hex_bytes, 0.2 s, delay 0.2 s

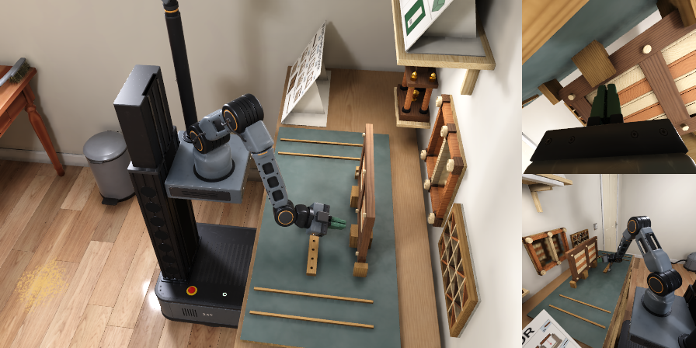R 216 1226 955, 95 29 -5, 17 -39 90, 2. Base. Camera 1322, -2 72 70, 100 3 0

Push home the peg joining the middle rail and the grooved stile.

8E88A68C677C83494EFEC800800800
